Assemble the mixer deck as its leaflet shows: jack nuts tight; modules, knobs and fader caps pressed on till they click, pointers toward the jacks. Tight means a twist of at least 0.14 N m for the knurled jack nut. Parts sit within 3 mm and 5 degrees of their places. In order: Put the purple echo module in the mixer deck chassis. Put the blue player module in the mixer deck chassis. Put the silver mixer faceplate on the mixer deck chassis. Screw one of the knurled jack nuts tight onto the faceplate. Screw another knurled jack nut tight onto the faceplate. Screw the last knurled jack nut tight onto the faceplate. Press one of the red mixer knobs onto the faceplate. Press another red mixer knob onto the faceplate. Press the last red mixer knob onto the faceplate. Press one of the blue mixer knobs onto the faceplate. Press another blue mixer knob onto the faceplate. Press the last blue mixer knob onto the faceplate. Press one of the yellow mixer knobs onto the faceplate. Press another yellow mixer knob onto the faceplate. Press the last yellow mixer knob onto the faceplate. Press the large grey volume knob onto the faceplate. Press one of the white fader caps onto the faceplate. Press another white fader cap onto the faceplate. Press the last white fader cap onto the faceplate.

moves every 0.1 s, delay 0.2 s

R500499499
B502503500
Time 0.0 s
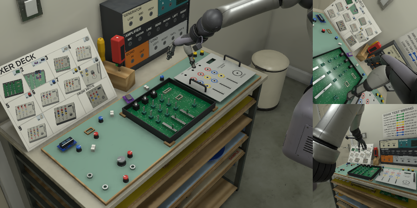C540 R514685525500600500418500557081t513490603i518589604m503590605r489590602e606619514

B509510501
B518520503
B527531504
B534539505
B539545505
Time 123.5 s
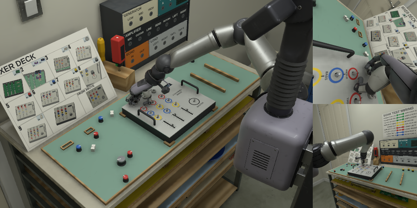C540 R476736527500600500400500496017t514519591i514560592m506537562r492534555e566659529

R488500513i499497499
R480499503i500496499
R476499495i500499500
R484499489
R495500485e496498498
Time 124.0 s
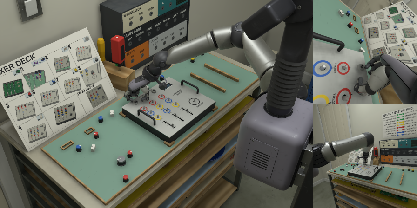C540 R473736534500600500400500497017t514519591i514560591m506537562r492534555e564662529

R499499481
R498499478
R503499479t505502499
R509498484
R512499492
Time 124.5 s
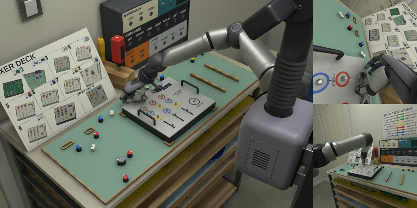C540 R471736529500600500400500497019t511517591i514560592m506537562r492534555e561661527

Rt500501500
Rt499500500
hold
Rt499499500
hold
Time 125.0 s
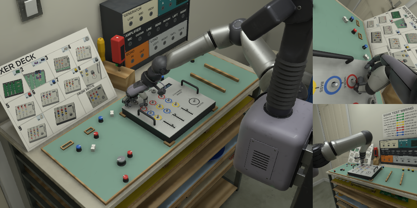C540 R473736525500600500400500497016t515519590i514560592m506537562r492534555e562658527

R505499500
R512499503
R514499507
R507499512
R502500515
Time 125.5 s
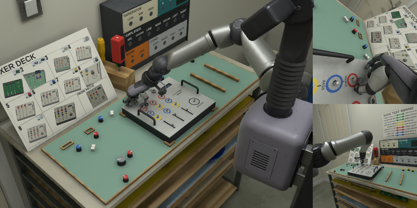C540 R474736526500600500400500497017t514519590i514560592m506537562r492534555e564658528

R501500517
R499500519
R493500516
R484500508i500496499
R476499499i500498499
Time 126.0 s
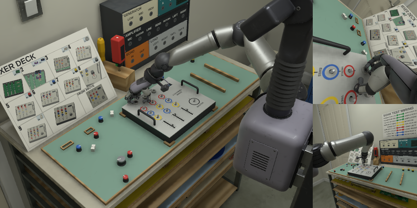C540 R476736531500600500400500496019t514519590i514563592m506537562r492534555e566660529

R479499491
R491499487i500501500
R499499484
R498499479
R499499478t504501500e498493498
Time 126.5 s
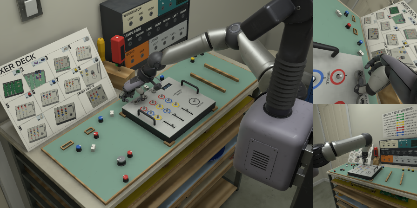C540 R470736532501600500400501497018t513517591i514560591m506537562r492534555e560662527

R506499481t505502499
R515499489t504503498
R524499499t501502499
R522499506t499500500
R510498511
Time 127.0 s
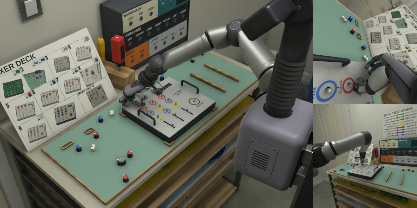C540 R471736525500600500400500496018t515518590i514560591m506537562r492534555e561658527

R502499514
R501500517
R499500519i499499500
R493500516
R484500508i500496499
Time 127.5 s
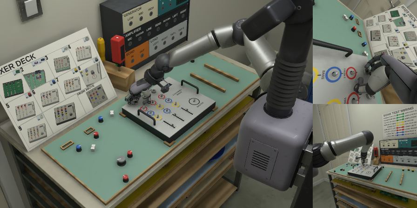C540 R476736528500600500400500496018t514519590i514562592m506537562r492534555e566659529

R476499499
R479499491
R490499487i500501500
R499499483
R498499479t502502500
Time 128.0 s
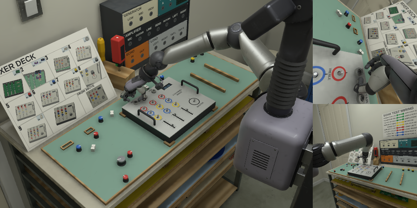C540 R470736533500600500400500497017t514518590i514560591m506537562r492534555e561662528

R500499478
R506499482t505502499e505492500
R515499490t504504498
R524500499t501502499
R521499506t499500500
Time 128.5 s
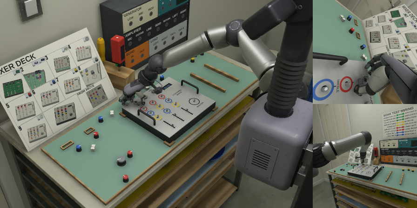C540 R470736526500600500400500496018t514518591i514561591m506537562r492534555e560658526

R510499511
R502499514
R501499517
R499499518i499499500
R493500515
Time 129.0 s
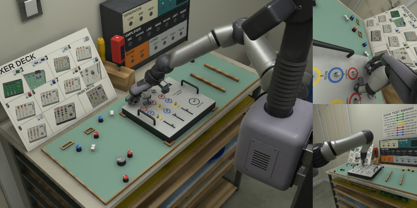C540 R476736528500600500400500496018t514519590i514561591m506537562r492534555e565658528

R484500508i500496499
R476499499
R479499492
R490499486
R499499483i500501500
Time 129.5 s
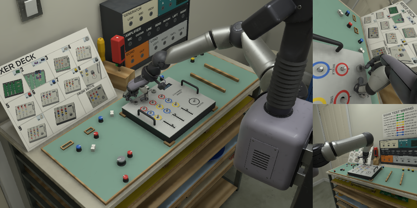C540 R472736533500600500400500497017t514519590i514560591m506537562r492534555e562661528

R498499479
R500499479t504502500
R506499482t505503499e505492500
R510499488
R512500494t501501499
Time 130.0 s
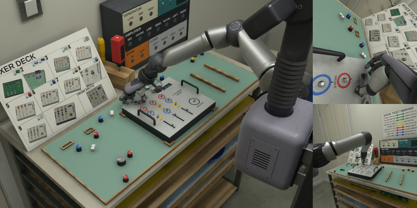C540 R471736528500600500400500497020t512516592i514560591m506537562r492534555e559659527

R508499498t499500500
Rt499499500
hold
hold
R508499502
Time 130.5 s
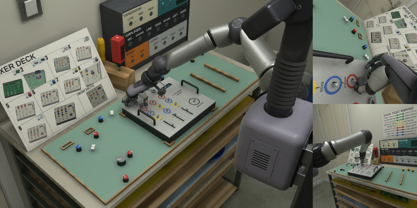C540 R473736525500600500400500497017t514519590i514561591m506537562r492534555e562657527

R515499505
R512499510
R505499513
R501499516
R501499519
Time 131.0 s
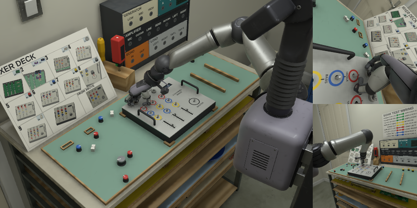C540 R476736527500600500400500497017t514519590i514561591m506537562r492534555e565657528

R496500518i499498500
R488500512i499496500
R479500503i500496500
R476499495i500499500
R485499489
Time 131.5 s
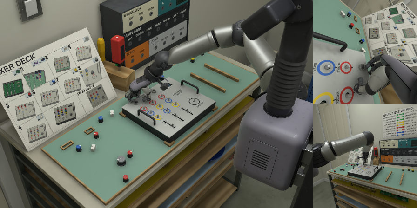C540 R475736533500600500400500497018t514518590i514561592m506537562r492534555e565660529

R495499485
R499499481
R497499478t503501500
R503499479
R510498485t505503499e509491501
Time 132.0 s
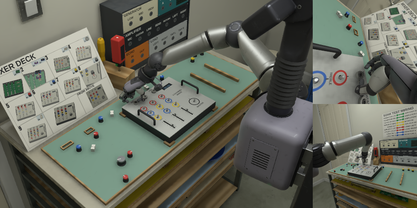C540 R470736531500600500400500497018t510517591i514560592m506537562r492534555e560660527

R520499495
R524499503t500501500
R517499509t499500500
R505499513
R500500515
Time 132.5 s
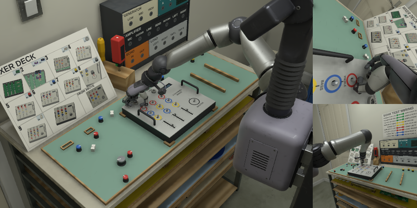C540 R473736526500600500400500497017t515519590i514560592m506537562r492534555e563656527

R501500519
R496500518
R489500512
R480499503i500497499
R476499495
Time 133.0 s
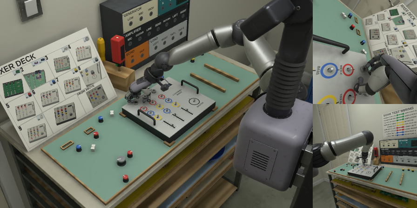C540 R476736532500600500400500496018t514519590i514563592m506537562r492534555e566659529

R484499489
R495500485
R499499481
R498499478
R503499480
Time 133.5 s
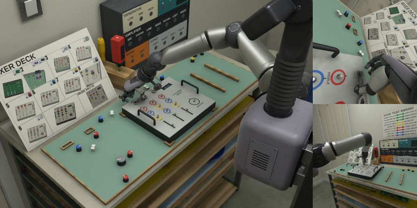C540 R470736532500600500400500497019t511517591i514560591m506537562r492534555e560660527

R510498485t504503499e509491501
R520500495t502503499
R525499503t500501500
R517499509t499500500
R505499513
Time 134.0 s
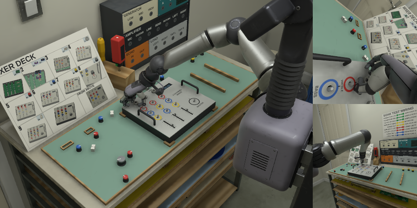C540 R472736525500600500400500497017t515519590i514560591m506537562r492534555e561656526

R500500515
R501500519i500501500
R496500519i499500500
R488500513
R480500503i500497500
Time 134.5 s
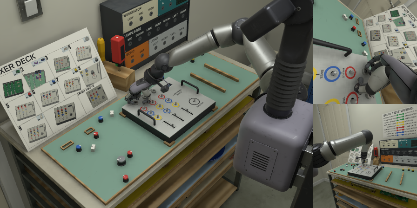C540 R476736530500600500400500496018t514519590i514563592m506537562r492534555e565658528

R476499495
R485499488
R496499485
R499499481
R497499480500499500500t503502500
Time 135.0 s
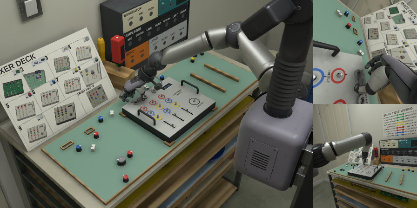C540 R470736532501600500400501497018t513517591i514560591m506537562r492534555e560661527

R501499489500491500500t505502499
R507498500500484500500t505503499
R510499507500485500500t503504498
hold
R505499502500496501500t500501500
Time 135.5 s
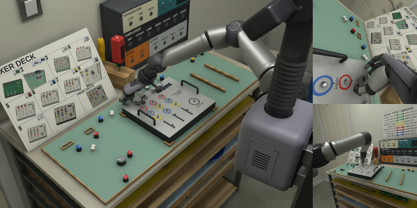C540 R471736528501600500401501489019t515517591i514560591m506537562r492534555e560661527

R501499499t499500500
Rt498499501
hold
hold
hold
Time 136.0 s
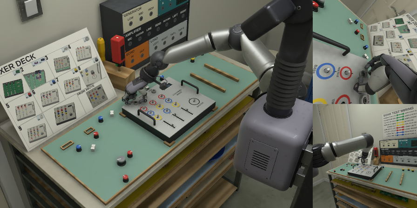C540 R472736530500600500402500481017t514519590i514560591m506537562r492534555e563664529

R500500499500484499500
R500500498500470500500
R500500499500470500500
R500500498499481501500
R500499498
hold
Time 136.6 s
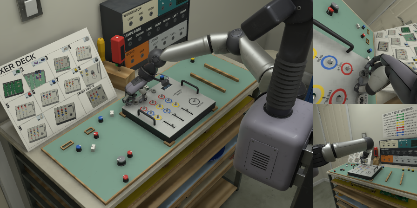C540 R473736530500600500409501459017t514519591i514560591m506537562r492534555e562669529

hold
hold
Rt501505500i501495500
R500499500501500500500
Ri501495500
Ri500495500
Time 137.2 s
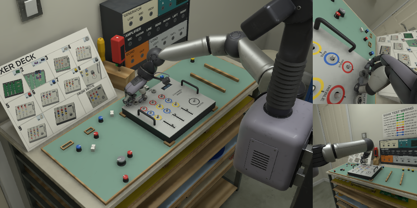C540 R473736529500600500412500453017t514519591i514560591m506537562r492534555e561671529

Rt499497499i500495500
Ri500495500
Ri501495500
Rt501505499i501496498
Rt502515495i503488492m500500498r500500498
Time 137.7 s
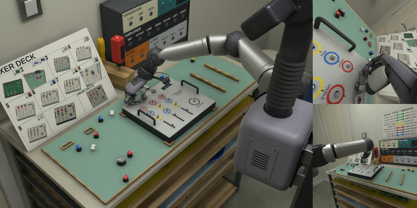C540 R472736530500600500412500453010t514521590i515551592m506537562r492534555e561670529

Rt503523490i504482486m500500497
R501499499t503523488i505480484r500500497
Rt503524486i505477482m500500497
R500500499500506500500t503524486r500500498
R500500499500517500500i505477481m500500497r500500498
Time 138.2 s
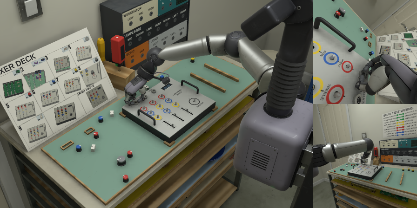C540 R472736530500600500412500453007t514524590i515550592m506537560r492534554e561670529

R501500499500528500500r500500498e508481501
R501501499500534500500
R501501499500536500500t504523485m500500498r500500498e498465494
R501501498500536500500
R501501499500529500500
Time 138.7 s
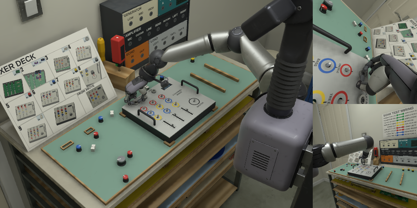C540 R473736530500600501403500476006t513525591i516550593m506537556r492534550e563665529

R501500499500518501500m500501498r500501499
R501501499500509500500
hold
Ri505476480r500501499
hold
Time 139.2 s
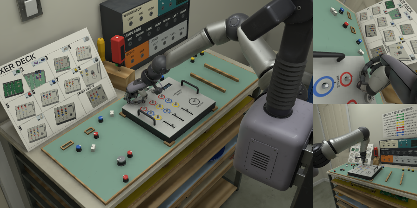C540 R473736530500600500401500511006t512525591i516550593m506538553r492535548e559652524

hold
R500501498500509500500
R501501499500518500500e477473477
R501501499500525499500e477474477
R501501499500524499500
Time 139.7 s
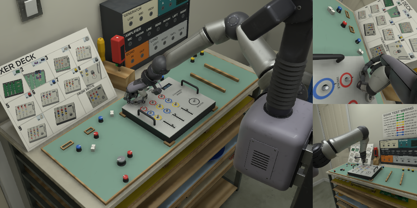C540 R473736530500600500401500516006t512525591i516551593m506538553r492536547e558651523

R501501500500517500500
R501501500t509523484i505476481r500501499
hold
hold
hold
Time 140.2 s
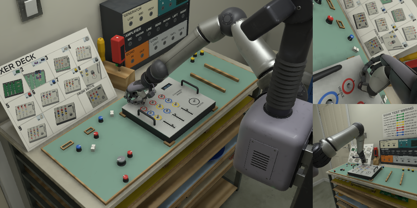C540 R473736529500600500408500539006t509526591i516551593m506538553r492536547e552644518

R501496500t508520488i503480485
R501489500t504508496i501491495
R501478500t500499500i500501500
R501466500t500498500i500502500
R501458498501500500500t499496500i499504500
R500461498t501491500i499511499m500499504r500499504
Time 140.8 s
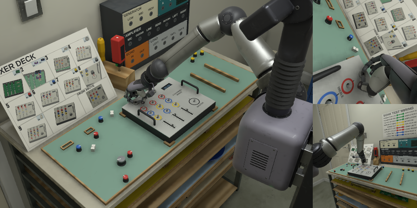C540 R473734530500600499408500540006t510526591i516551593m506538553r492537546e552642517

R499467498t502494500i498508498m500498506r500497505
R499475498t503497499m500499506r500498506
R500484498m500500505r500499505
Rt502500500r500500504
Rt501500500m499500502
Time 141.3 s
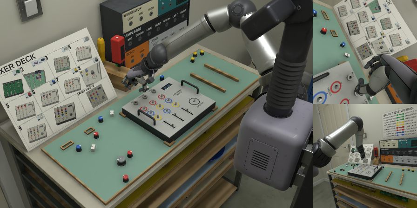C540 R473720530500600500408500540017t512518591i514560592m506536558r492534551e558636516

hold
Rm500500501
hold
B499504500
B498515500
B496530500
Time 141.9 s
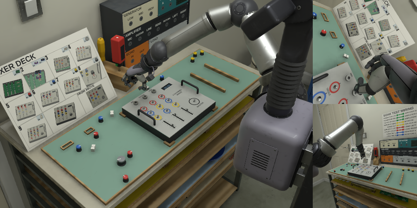C540 R473718530500600500408500540017t513518591i514560591m505536562r492534555e559635516

B494545500
B492554500
B492558500
B492556500
B493548500
